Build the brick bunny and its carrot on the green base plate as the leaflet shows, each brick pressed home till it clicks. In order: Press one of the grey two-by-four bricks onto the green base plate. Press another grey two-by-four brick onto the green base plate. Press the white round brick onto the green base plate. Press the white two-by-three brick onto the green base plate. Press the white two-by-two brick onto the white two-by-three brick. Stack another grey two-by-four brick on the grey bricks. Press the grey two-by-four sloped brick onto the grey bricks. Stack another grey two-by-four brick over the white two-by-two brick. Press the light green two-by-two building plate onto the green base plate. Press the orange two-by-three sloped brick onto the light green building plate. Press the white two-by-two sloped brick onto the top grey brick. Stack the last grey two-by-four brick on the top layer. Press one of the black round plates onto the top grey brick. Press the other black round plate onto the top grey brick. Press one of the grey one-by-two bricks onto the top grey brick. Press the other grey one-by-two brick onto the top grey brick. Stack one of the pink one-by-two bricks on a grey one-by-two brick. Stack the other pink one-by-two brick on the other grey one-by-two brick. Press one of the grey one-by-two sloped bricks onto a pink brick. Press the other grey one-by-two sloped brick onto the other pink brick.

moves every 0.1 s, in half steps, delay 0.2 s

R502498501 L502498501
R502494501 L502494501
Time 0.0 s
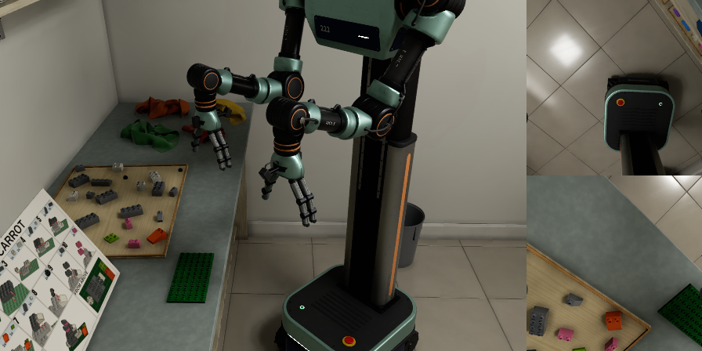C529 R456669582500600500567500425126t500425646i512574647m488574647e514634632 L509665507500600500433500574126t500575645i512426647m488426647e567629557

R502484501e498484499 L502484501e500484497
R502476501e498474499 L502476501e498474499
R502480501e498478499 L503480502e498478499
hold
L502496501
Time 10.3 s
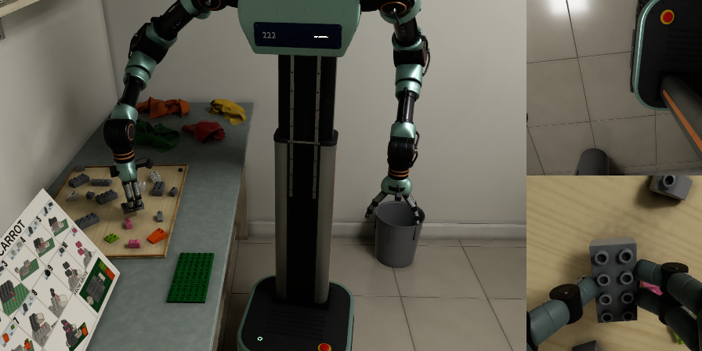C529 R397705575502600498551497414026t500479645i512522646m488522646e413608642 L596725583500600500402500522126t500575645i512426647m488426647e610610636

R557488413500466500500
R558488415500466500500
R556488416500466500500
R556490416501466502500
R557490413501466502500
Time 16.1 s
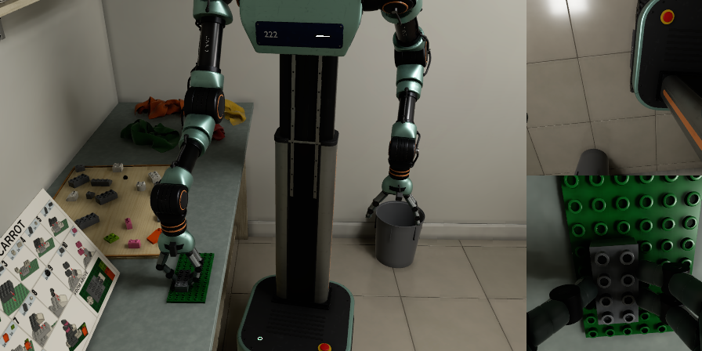C529 R443715502503600499600497495025t500480644i512522645m488522646e456627574 L597725583500600500402500522126t500575645i512426647m488426647e610610636

R501500502
R501498502
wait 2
Rt500518493i500485496m500485496
Rt500506498i500495499m500495499
Rt500499500i500501500m500501500
R501500502t500498500i500502500m500502500
Rt500497500i500503500m500503500
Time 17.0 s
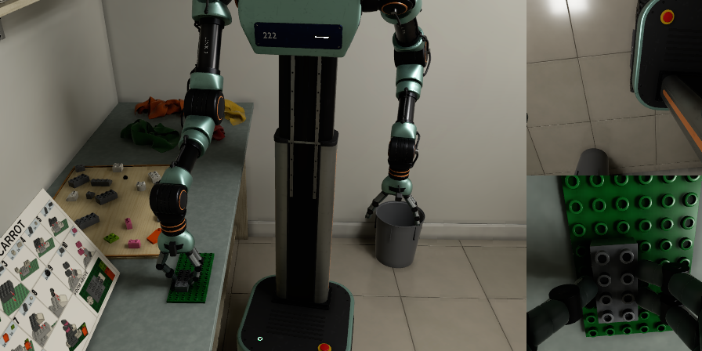C529 R443714502504600500600496495028t500478644i512523646m488523646e456628575 L596725582500600500402500522126t500575645i512426647m488426647e610610636

Rt500497500i500504500m500504500
Rt500485500i500512500m500512500
Rt500478501i500520500m500519500
Rt500479501i500519500m500519500
Ri500513500
hold
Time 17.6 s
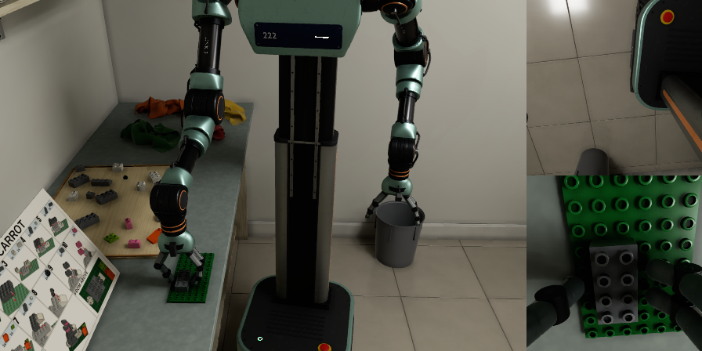C529 R443715502504600500600496495061t500461645i512538646m488538647e456628575 L596725582500600500402500522126t500575645i512426647m488426647e610610636

hold
R501494502t500499500
R499472503500502500500
R492452507500506500500
R462458532502530499500
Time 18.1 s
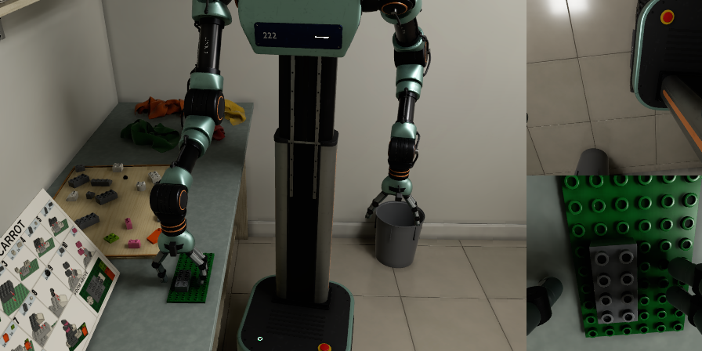C529 R443714502504600500600496495078t500452645i512547646m488547646e457628575 L596725582500600500402500522126t500575645i512426647m488426647e610610636

R431474559503556501500
R415488573503568501500
R409494575503570501500
R407496575503572501500
R408496577501574502500
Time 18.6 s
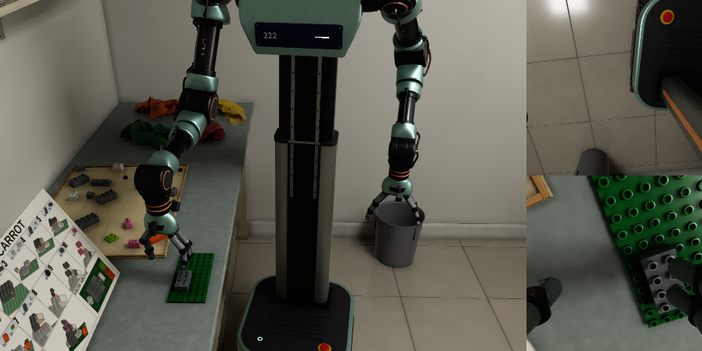C529 R428706515503600500589497454078t500452646i512547646m488547646e445632592 L596725582500600500402500521126t500575645i512426647m488426647e610610636

R410496577501574502500
R412496576503572501500
R413496573500572500500
R411496574500572500500
R409494575501574502500
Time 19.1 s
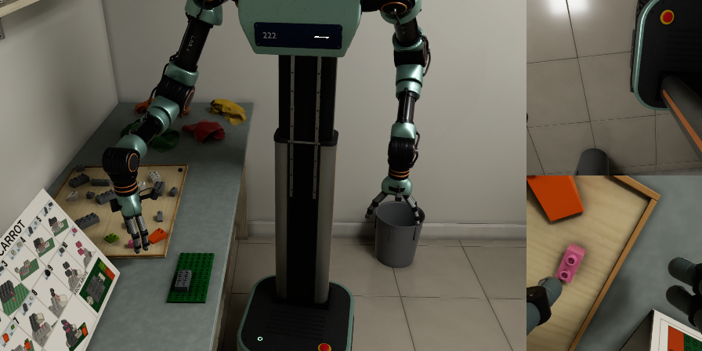C529 R403705536501600500539499408078t500452646i512547646m488547646e426627611 L596725582500600500402500521126t500575645i512426647m488426647e610610636

R409494575501574502500
R411496574501572502500
R412496576500572500500
R415496573500570500500
R420496565501564502500
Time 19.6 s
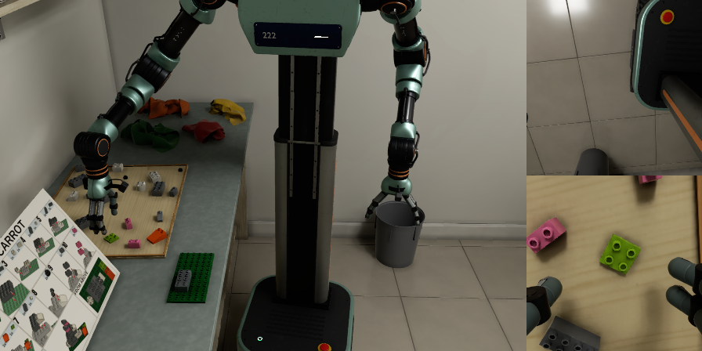C529 R378704557500600499470499405078t500452646i512547646m488547646e410613624 L596725582500600500402500522126t500575645i512426647m488426647e610610636

R439496552501550502500
R461496534499534503500
R482496516500516500500
R495496504500504500500
R502498499
